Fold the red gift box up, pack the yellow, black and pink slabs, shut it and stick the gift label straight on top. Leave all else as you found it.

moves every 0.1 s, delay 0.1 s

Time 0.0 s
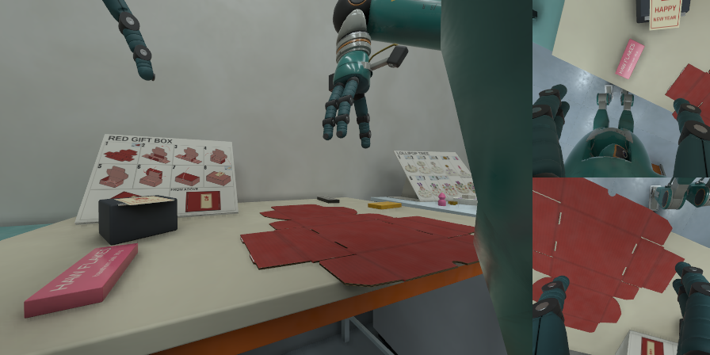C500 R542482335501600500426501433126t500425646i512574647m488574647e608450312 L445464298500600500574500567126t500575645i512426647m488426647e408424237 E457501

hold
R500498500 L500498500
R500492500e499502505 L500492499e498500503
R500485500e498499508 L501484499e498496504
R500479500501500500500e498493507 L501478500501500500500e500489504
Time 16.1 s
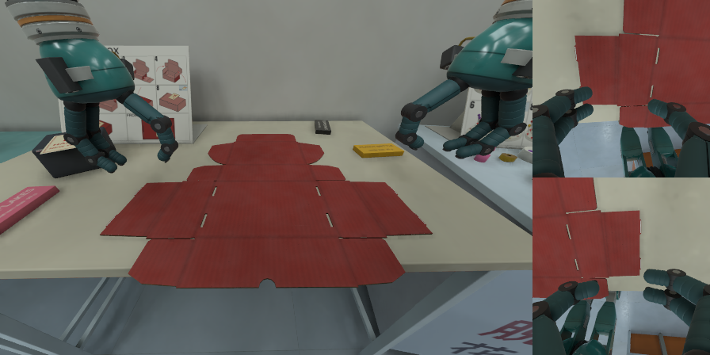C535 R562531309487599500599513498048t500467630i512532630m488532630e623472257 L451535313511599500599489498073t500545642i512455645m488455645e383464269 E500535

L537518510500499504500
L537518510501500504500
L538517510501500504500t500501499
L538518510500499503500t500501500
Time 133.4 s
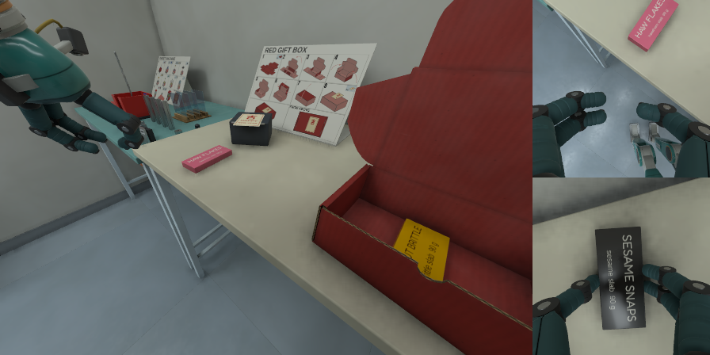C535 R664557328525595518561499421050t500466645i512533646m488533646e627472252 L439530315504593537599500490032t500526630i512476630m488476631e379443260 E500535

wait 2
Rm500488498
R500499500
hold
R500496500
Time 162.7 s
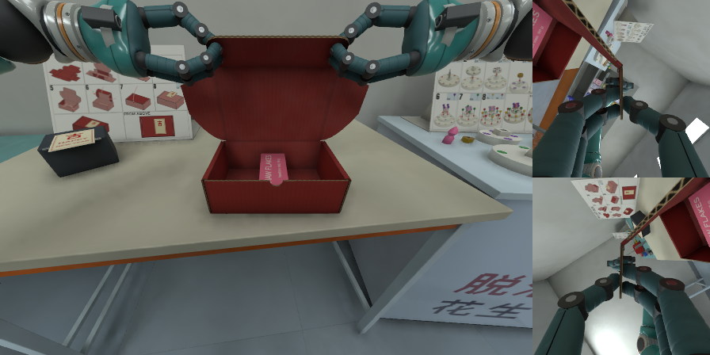C535 R527500329402509518501590457000t500492646i512507646m488505646e619497254 L479500330598509519500410544000t500507645i512493646m488494645e390513256 E500535

R501517489528500500500t500527484i500483491m500480490 L499515490529499501500
R501517490528500500500 L499515491529499501500
R501518491528500500500 L499515492528500500500
R500518492528500500500 L499516494528500500500
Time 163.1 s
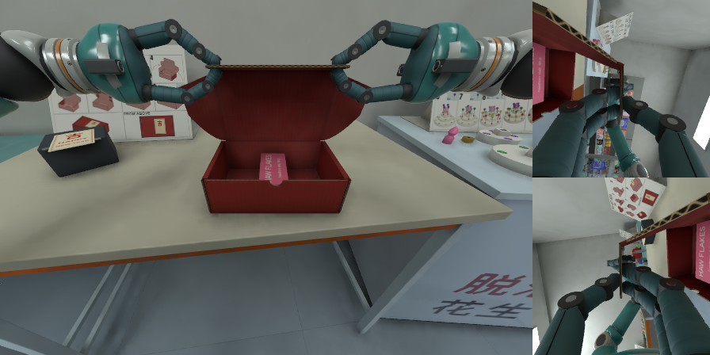C535 R527505325402502520500600492000t500492646i512507646m488506647e617509246 L479505325598502521500400508000t500507645i512493646m488494646e393523247 E500535

R500519494527500500500 L499516495528499500500
R501519496527500500500 L499516496528499500500
R501519497528500500500e483521493 L500515497528500500500
R501518498528500500500 L500515499528500500500
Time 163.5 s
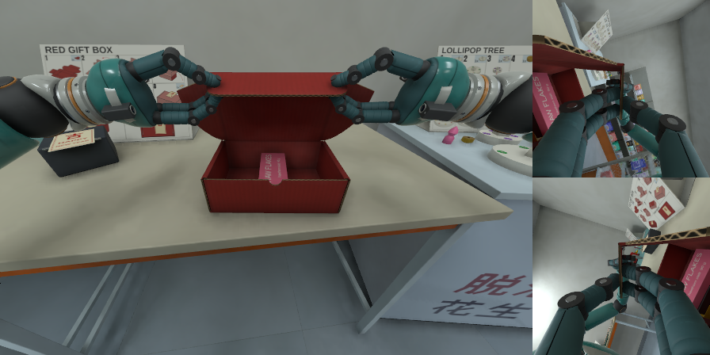C535 R527511321402492519500592539000t500492646i512507646m488506647e611521241 L479512322598492520500408461000t500507645i512493646m488494646e401532241 E500535

R501517499525500500500 L500514499526499501500
R501513500516500500500 L500509500516499500500
Rm500479488 L500503500506500500500
hold
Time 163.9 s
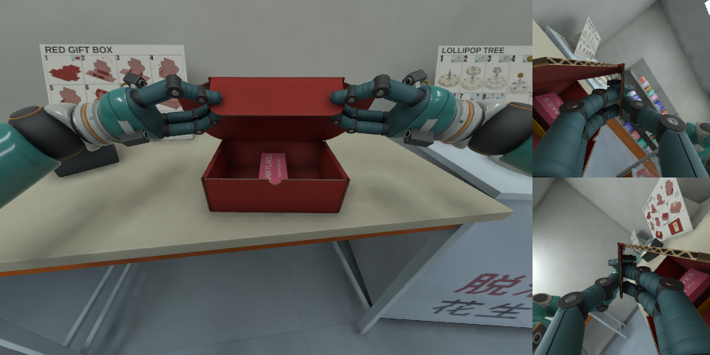C535 R527516320402486515500576565000t500492646i512507646m488506647e604527240 L479516321598486516500424436000t500507645i512493646m488494646e408536240 E500535

hold
R501494505484500500500t500514493i500492496m500489495 L500491504485500500500t500488494i500510496m500510496
R501484508470500500500t500501500i500500501m500500501 L500480507470500499500t500501500i500501500m500501500
R501477512464500499500t500499500i500502500m500501500 L500474511464500499500t500502500i500499500m500499500
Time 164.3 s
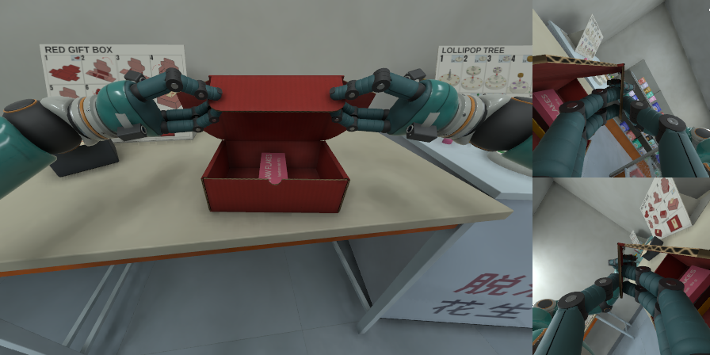C535 R527513321402489517499585553000t500492646i512507646m488506647e605526240 L479513322598489518501415447000t500508645i512493647m488493646e406535240 E500535

R502476514464500499500t500498500i500502500m500503500 L499474514466501499500t500502500i500498499m500497500
R509479513472501500500t500498499i500503499m500505500 L491478512474501499500t500503500i500497499m500496500
R518485508483501500500t500494499i500508500m500509500 L482485507483500500500t500507500i500493499m500492500
R526492503496499498500t500485498i500518499m500516500 L474492501495501502500t500518500i500484499m500484501
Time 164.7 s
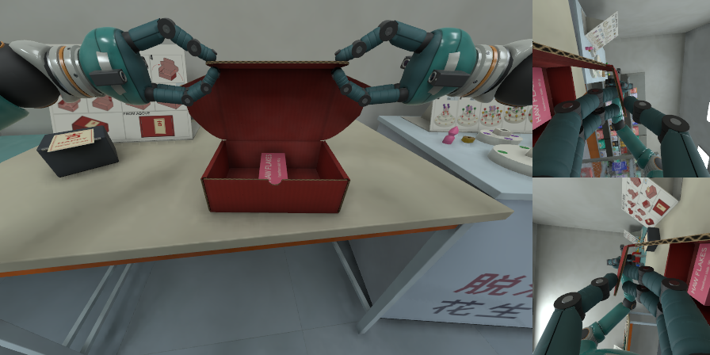C535 R530504326402497520500599512006t500487647i512511646m488509647e614514246 L476504327598497521500401488006t500512645i512488647m488490646e397526247 E500535

R530496500507496496500t500482498i500515500m500515500 L470496499507503504500t500515500i500484500
R527499503516492490500t500489499i500509500 L473499503517507510500t500509500i500490500m500490501
R522498508523488485500t500497500 L479499508524511516500i500497500m500495500
R518498511527486482500 L482499510526514518500
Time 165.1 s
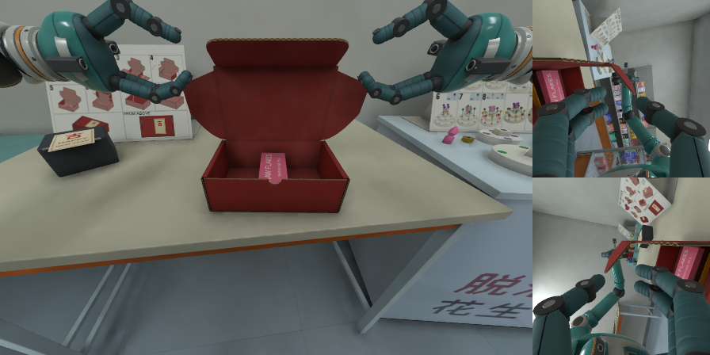C535 R541502327401506513509596526037t500471645i512525646m488525647e617508247 L465502328599506514509404474035t500527646i512473647m488476647e392521249 E500535

R517500510527486482500 L482501509526514519500
R517498509527486482500t500501500 L483499508527514519500
R517498508527486481500 L483498508527514519500
R517499509527487481500 L484499509527514519500
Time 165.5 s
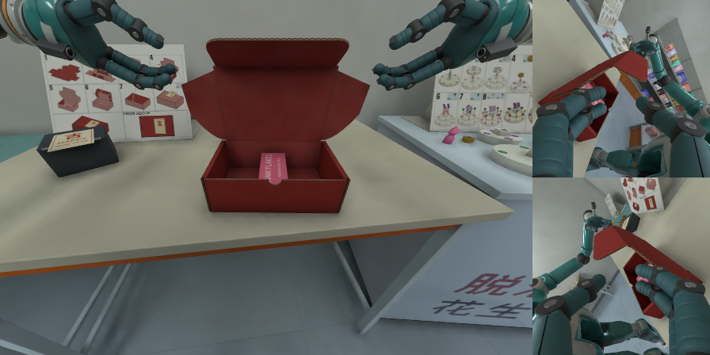C535 R549502331405530499522573564036t500472645i512525646m488526647e615499258 L457502332595530500523427436036t500527646i512473647m488474647e391509260 E500535

R517498509527487482500 L484499509527513519500
R515499508527486482500 L485499508527513519500
R511500508527486481500 L488500508527513519500
R502503509527486481500 L498504508527514519500
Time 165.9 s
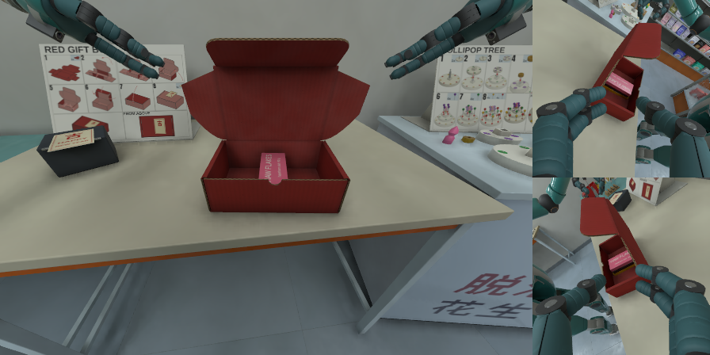C535 R556503335417555498521535591036t500472645i512525646m488526647e614489263 L450502335583555499522465409036t500527646i512473647m488474647e390498267 E500535

R492507509527486481500 L508507509527514519500
R486510509527487482500 L514510510527513519500
R485509509525488484500 L515509509525512517500
R491505505516492490500 L510506505516508511500
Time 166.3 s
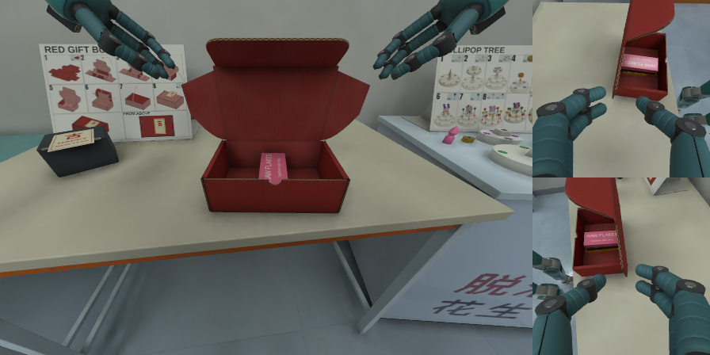C535 R553506339434575509505492600036t500472645i512525646m488526647e614485265 L453506340566575510506508401036t500527646i512473647m488474647e391493270 E500535

R497501502506497496500
hold
R500500500
hold
hold
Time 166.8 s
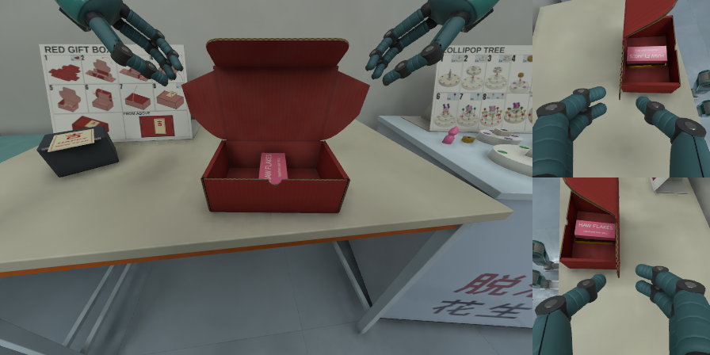C535 R552507340438578514500482598036t500472645i512525646m488526647e614485266 L454507341561578514500518402036t500527646i512473647m488474647e391492270 E500535

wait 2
L499501500
hold
L500500500
hold
R494507501t500504500i500496500m500494499 L506506502t500495500i500505500m500505500
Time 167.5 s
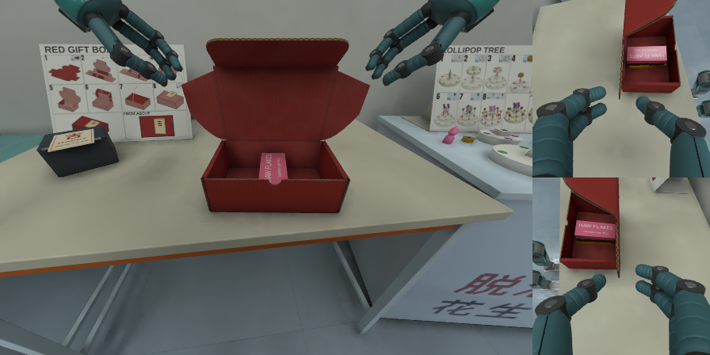C535 R552507340438578514500483598036t500472645i512525646m488526647e614485266 L454507341562577514500518402036t500527646i512473647m488474647e391492270 E500535

R485520503499501500500 L516518506499501500500
R480527504499502500500t500504500i500496500m500495500 L521526509499502500500t500495500i500505500m500505500
R481525504499502500500t500504500i500496500m500496500 L520525509499502500500t500495500i500505500m500505500
R485519503t500504500i500496500m500496500 L517519506t500495500i500505500m500505500
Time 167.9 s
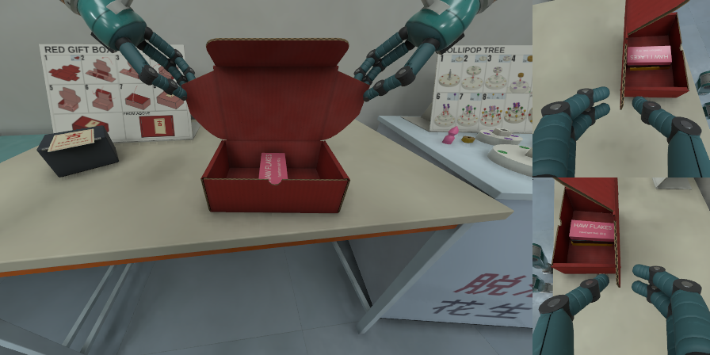C535 R546515341439578514502484599027t500477645i512522646m488520646e611488267 L461515343562578512498516401026t500522646i512478647m488479647e395495272 E500535

R488515502t500504500i500496500m500495500 L513515504t500495500i500505500m500505500
R492510502t500504500i500496500m500496500 L508511502t500495500i500505500m500505500
Rt500504500i500496500m500496500 Lt500495500i500505500m500505500
Rt500504500i500496500m500495500 Lt500495500i500505500m500505500
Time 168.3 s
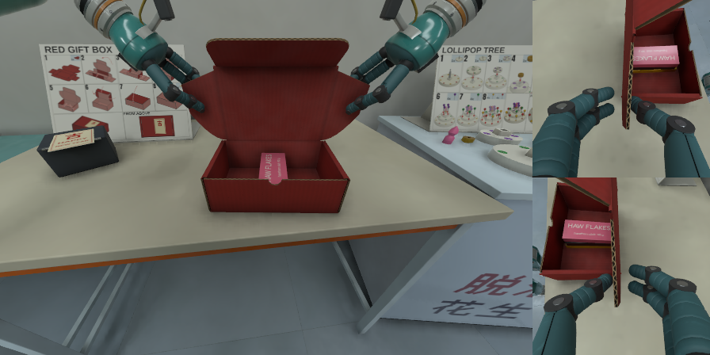C535 R541521342439578514502484599017t500482645i512517646m488515646e608491268 L465520345562578511498516401014t500516646i512484647m488485647e399497274 E500535

Rt500504500i500496500 Lt500495500i500505500m500505500
Rt500504500i500496500m500495500 Lt500495500i500505500m500505500
Rt500504500i500496500m500495500 L500500500t500494500i500505500m500506500
R500501498499506500500t500504500i500496500m500495500 L500500498499494501500t500500499i500505500m500506500
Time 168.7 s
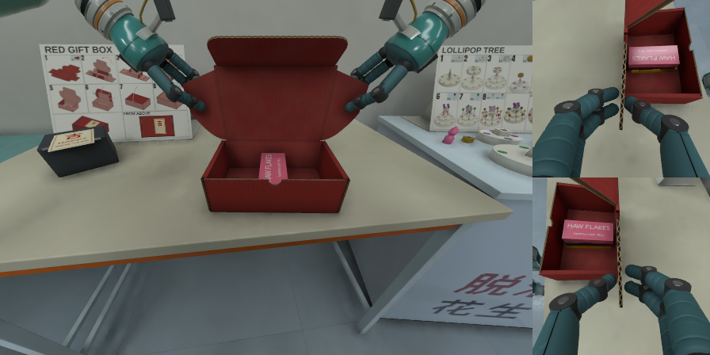C535 R541521342439578514502484599009t500486645i512513646m488511646e608492268 L465520345562578511498516401004t500511646i512489647m488490647e399498274 E500535

R499501495497517500500t500504500i500496500m500495500 L501501495497483501500i500505500m500502500e493508491
R498501492495524500500t500504500i500496500m500496500 L502501492495476500500t500492496i500504498m500506497
R497500491493527500500t500499500i500496500m500500499 L502501491493474500500t500483493i500509495m500510495
R496501491492527500500i500496500m500499499 L503501491491474500500t500479490i500512493m500515492
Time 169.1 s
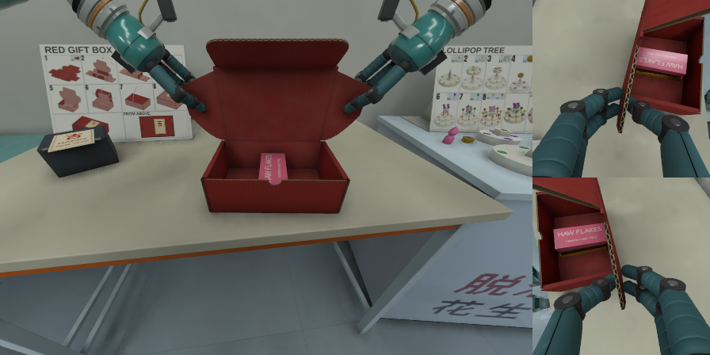C535 R541521340444579525527489596001t500490646i512508646m488508648e612492265 L466521343557579523523511403000t500509645i512494646m488492647e396500270 E500535

R496501491491526501500t500507497i500496498m500491496 L504501491490474500500t500481491i500511494m500517491
R495502491490525502500t500515493i500492495m500485494 L505501491489474499500m500519490
R494502491488525503500t500520491i500489494m500481492 L506502491488475497500t500483491i500510495m500520490e505506500
R493502492487525505500t500518491i500491495m500480491 L507502492487475495500e507508501
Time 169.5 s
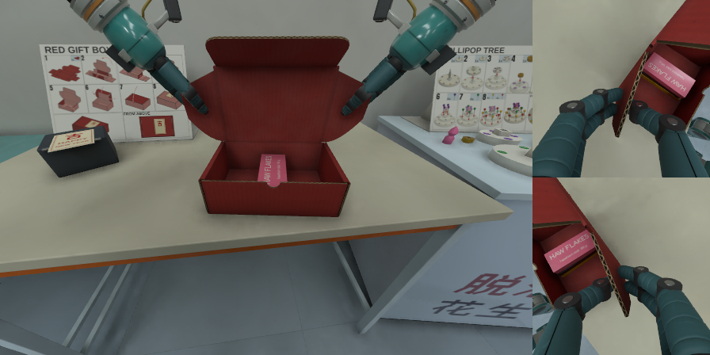C535 R540522337454582533558500582000t500490645i512504645m488510647e614491263 L467521340547582531554500416000t500507645i512495645m488489648e395501269 E500535

R492502493488525507500m500479491 L508502492487476494500e508508502
R492502494488524508500 L508503493487476493500
R491502495488524510500i500491496 L508503494487476492500
R491502496489524511500 L508503495488477490500
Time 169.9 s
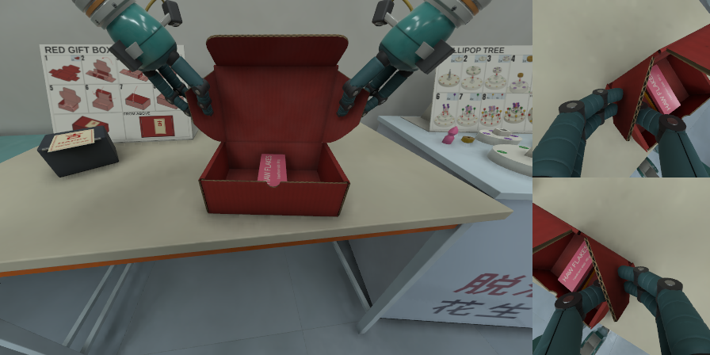C535 R537522334459584535584520550000t500491645i512503644m488509647e613492264 L469521336543584534582480446000t500507645i512495645m488490647e397504269 E500535

R491503496490523512500 L509503495489477488500
R491503497491523513500 L509504496489477488500i500509497
R490503498492523514500 L509504496490477487500e510518493
R491505496496521513500t500519490i500493497m500481491 L509506495495479487500
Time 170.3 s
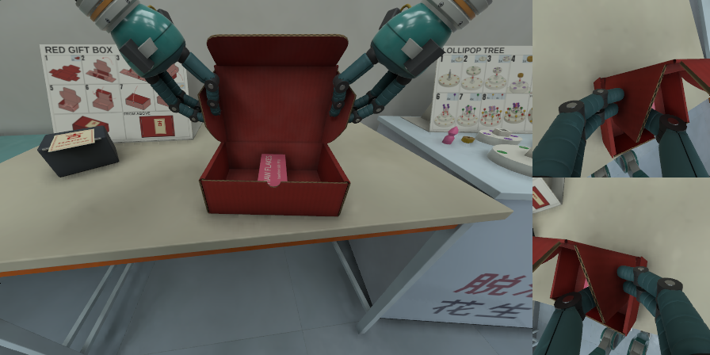C535 R534522332457582539590540516000t500490646i512503644m488508647e612496263 L473521335544582537590460480000t500509646i512495645m488490647e400509268 E500535

R492509493503517511500 L508509492503483489500
R494514489512510508500 L505514488511490492500t500479489i500508497
R497519486520501504500 L503520485519499496500
R499523485520493500500 L501524484520507499500
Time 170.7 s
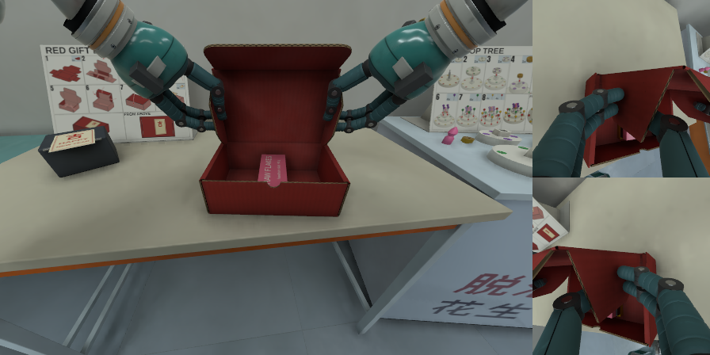C535 R531525329458571557587550503001t500488646i512504644m488509648e613504257 L475524331545570555587450493001t500511646i512495645m488489647e400518260 E500535

R500527486515488498500 L499526485515512501500
R501523491508489499500 L499523490507511501500
R501516496 L500515496502506500500
hold
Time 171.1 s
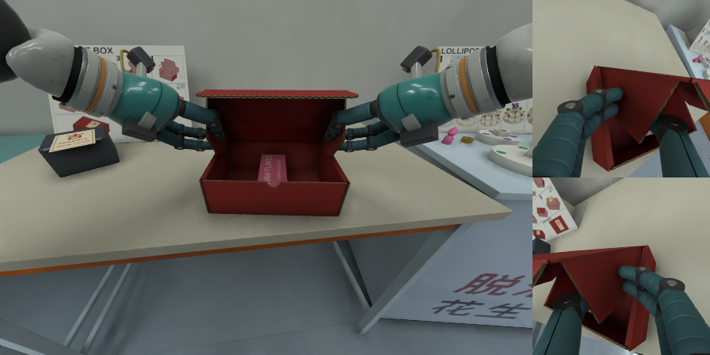C535 R531532324453559565587543524002t500488646i512505644m488509648e618510244 L474531326550560563586457473002t500510646i512493645m488490647e394525245 E500535

hold
R500506502
R500507502t500524487i500489496m500479489 L501506501497502498500t500476487i500512495m500523488
R500509501t500525487i500488496m500478489 L501509501497503498500
R500512500 L500511500t500475487
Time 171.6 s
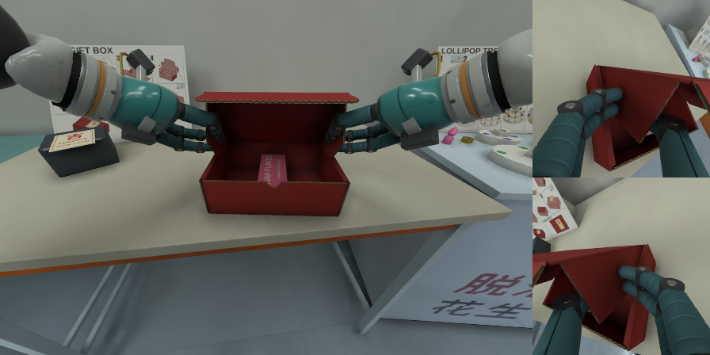C535 R531532324453559566587543524001t500488646i512505644m488509648e619511243 L474532326550559564586457472001t500510646i512493645m488490647e393526244 E500535

R500513500497499502500 L500512500497503498500
R500512501 L500511500497503498500
hold
hold
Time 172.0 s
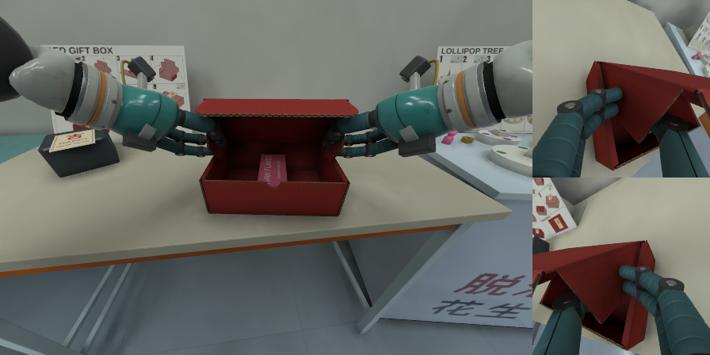C535 R531534323453559566587543523001t500488646i512505645m488509648e618512242 L474534325551559563585457471002t500510646i512493645m488490647e393526243 E500535

R500507502
hold
R500504501498499501500t500513494i500494498m500489495 Lt500478489i500509498m500521490
R500499501499499500500t500499500i500499500m500499500 Lt500481491i500507499m500519491
R500497501499499500500t500498500i500501500m500501500 Lt500483492i500505499m500517492
R500497502t500497500i500503500m500503500 Lt500484492i500504499m500516492
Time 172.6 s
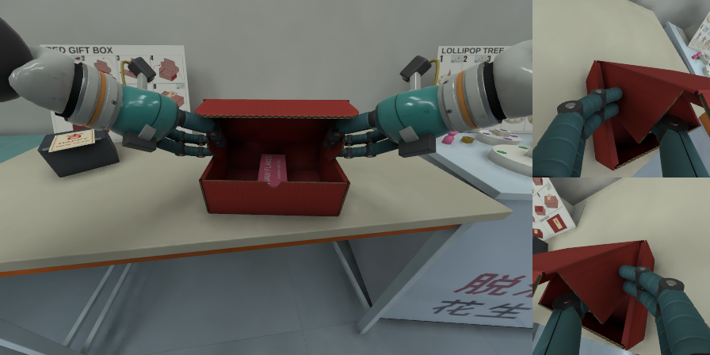C535 R531534323454559566588542523002t500488646i512506645m488509648e618512242 L474534325551559563585457471002t500510646i512493646m488490647e393526242 E500535

Rt500497499i500505500m500504499 Lt500485493m500515493
R499499501499499500500t500493499i500510500m500510499 Lt500486494i500503500
R500500495t500488499i500514501m500514499 Lm500514494
R500501484t500491500m500510500
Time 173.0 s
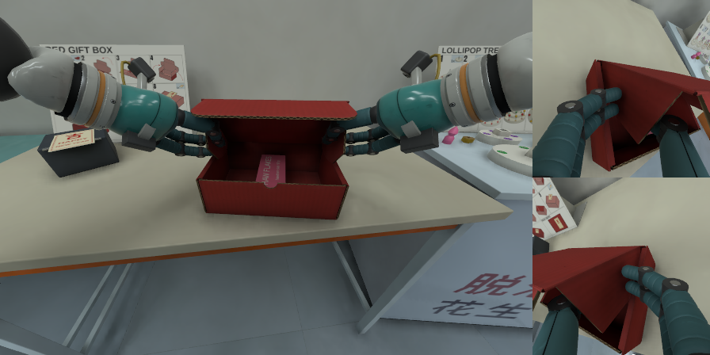C535 R531532323454560566587542524012t500483645i512510645m488514647e618511242 L474534325552559562585456471002t500510646i512492646m488490647e393526242 E500535

R500501475499500500500t500497500i500508501m500505500 Lt500487495
R500500471497500500500 Lt500488495
R500500471494500500500
R500500470491500500500e509491495
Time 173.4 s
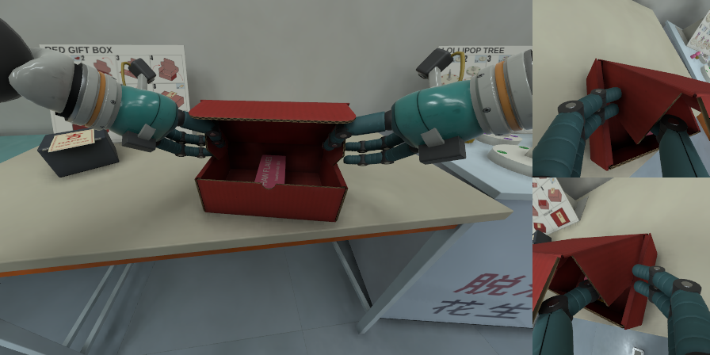C535 R531532314453561564587543523030t500475645i512522646m488523647e620512238 L474534325552559562585456470001t500510646i512492646m488490647e392526242 E500535

R500499476491500500500
R500500488
Rm500499500
hold
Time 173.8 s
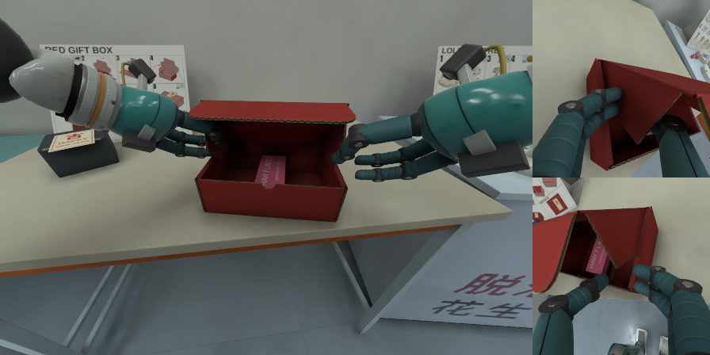C535 R531532304453567558587545518030t500476645i512522646m488523647e623509236 L474534325552559562585456470001t500510646i512492646m488490647e392526242 E500535

hold
hold
R514497494492502501500t500496501i500505501m500505500
R528492489485505500500t500487501i500514501m500513500
R535482491480506495500t500479500i500521500m500521500
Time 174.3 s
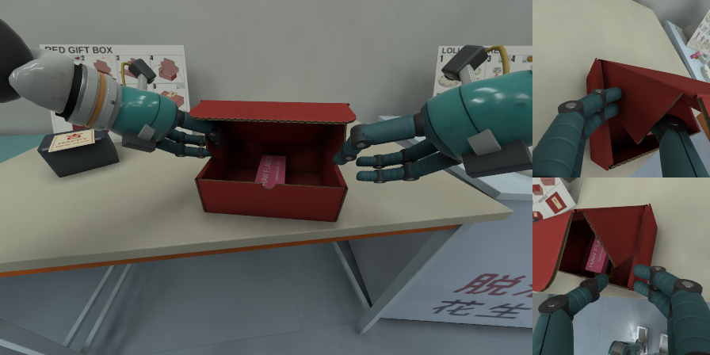C535 R533532303454569555587546515031t500475645i512523646m488523647e625507236 L474534325552559561585456470001t500510646i512493646m488490647e392526242 E500535

R535473498478505489500i500518500m500518500
R531464505477500484500t500489499
R522460508478493483500 L500504501
R504462508484482488500
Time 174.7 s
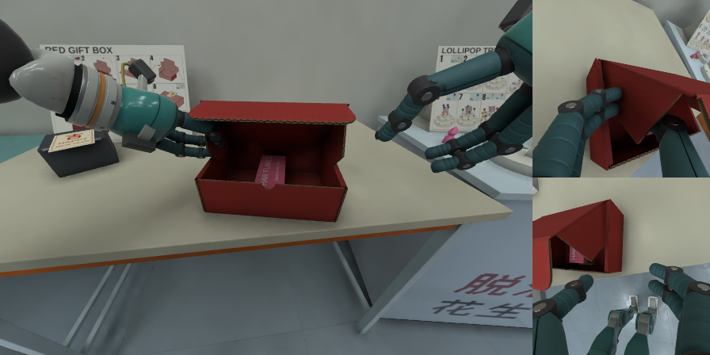C535 R548521300467588534593536497071t500455646i512543647m488543647e629488243 L474534325552559562585456470001t500510646i512492646m488490647e392526242 E500535

R487468508490472494500
R479472509493468497500
R477473509494467498500
R476474509494468499500e470479534
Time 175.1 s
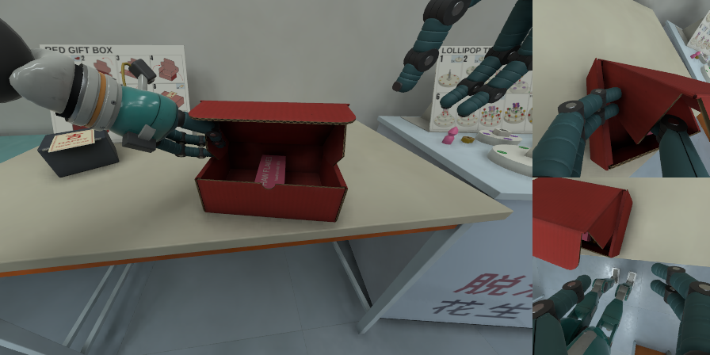C535 R545507303472596507593526526074t500453645i512545647m488545647e620479261 L474534325552559561585456471001t500510646i512492646m488490647e392526242 E500535

R476475509495468499500e471467530
R472480512495468499500e467463530
R467489517495468499500e459466530
R460500523495470499500e449472530
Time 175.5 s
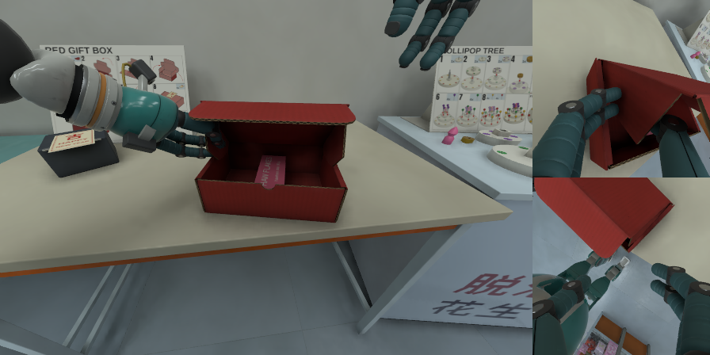C535 R535497307475596485571528564074t500453645i512545647m488545647e606467275 L474534325552559561585456471001t500510646i512492646m488490647e392526242 E500535

R455507528496471499500e439477529
R453513529496472499500e431484525
R454514527496473499500e427486518
R460517519497477500500e435490510
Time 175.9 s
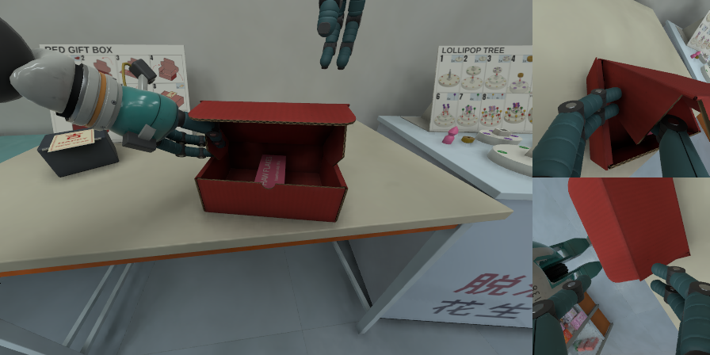C535 R517498317486594469538534586074t500453645i512545647m488545647e581457288 L475534325552559561585456471001t500510646i512493646m488490647e392526242 E500535

R468524510498482500500
R480527497500489500500
R492528486
R499523484
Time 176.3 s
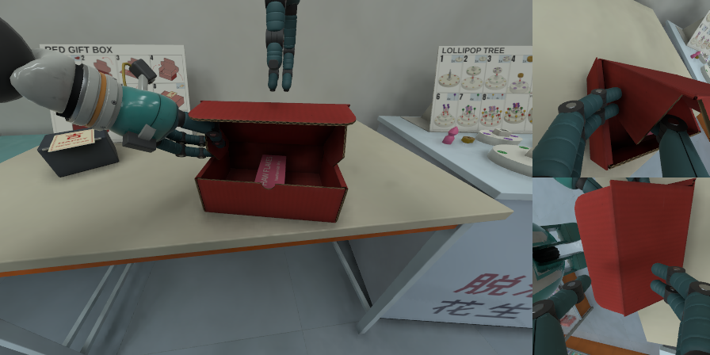C535 R503507321496593462513538592074t500453645i512545647m488545647e559457291 L475534325552559561585456470001t500510646i512493646m488490647e393526242 E500535

R499516487
R499508492
hold
hold
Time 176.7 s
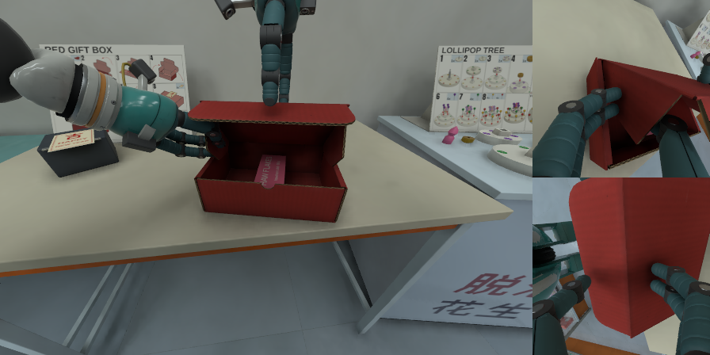C535 R502514315496593463513537592074t500453645i512545647m488545647e564461291 L474534325552559561585456471001t500510646i512493646m488490647e392526242 E500535

hold
R499501500501501500500 L499500500499502500500t500493497i500502499m500507497
R499501499502501500500 L498496500500504501500t500499500i500501500m500501500
R499501498503501500500 L498496500501505501500t500501500i500499500m500499500
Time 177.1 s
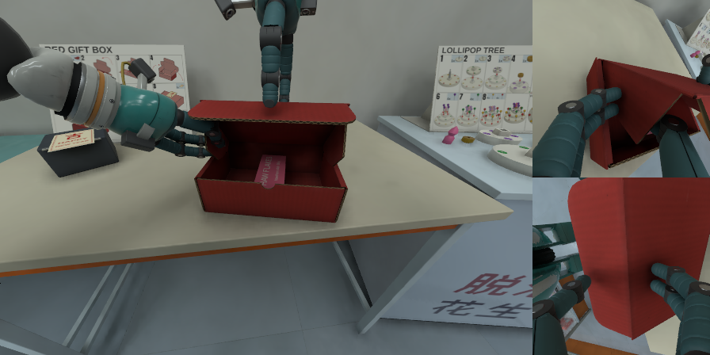C535 R502514315496593464514536592074t500453645i512545647m488545647e564461291 L474534325553560560585456469002t500510646i512492646m488490647e392525242 E500535

R500501497503501500500 L498496500501505500500t500503500i500497500m500498500
R500502497 L498497501500504500500t500503500i500496500m500497500
L497497500500504500500t500507499i500493500m500494499
L497499491t500512499i500487500m500488499
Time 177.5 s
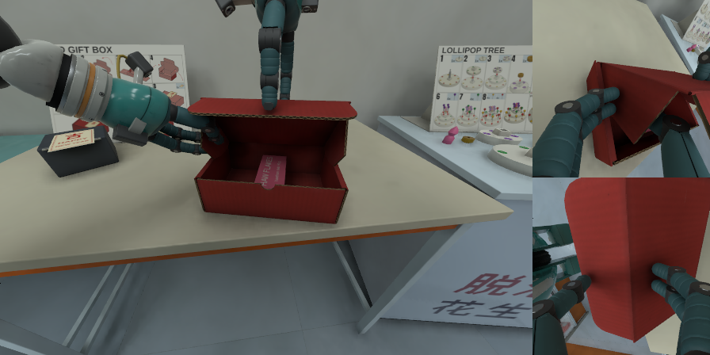C535 R502514314496595468515532593075t500453645i512546647m488546647e566460291 L473532325556560558583457464009t500514646i512489647m488485648e390522244 E500535

L496500481t500510499i500489500
L496500475498500501500t500506500m500494500
L496499474495500501500m500499500
Ri500500499 L496499473492500501500m500501500
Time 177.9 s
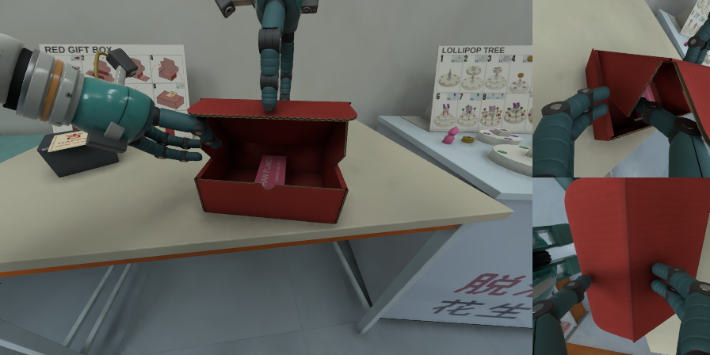C535 R502514314496595468515532593075t500453645i512546647m488546647e566460291 L472532317556561556583457463030t500524645i512478647m488476647e386522240 E500535

Rm500498499 L497499474491500501500
L498499484493501501500
L499500494
Rm500498500
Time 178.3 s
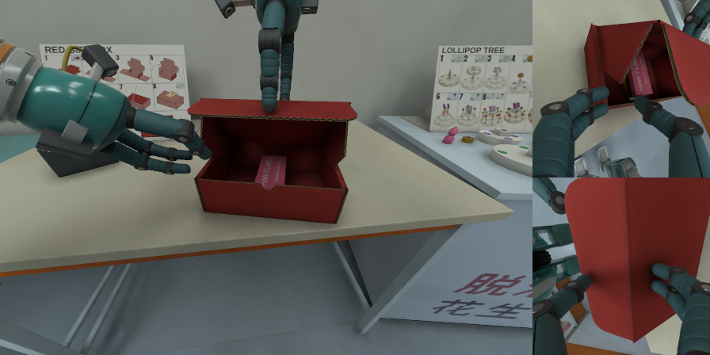C535 R502515314496595468515533593075t500453645i512546646m488546646e566460291 L471531308556567549583455467031t500524646i512477647m488477647e383520237 E500535

Ri500500501 L500501500
Rm500498501 L498502501499501499500
R499501499502500499500 L490506505495507496500e492493496
R499502497504500499500 L481511509491513493500e487487497
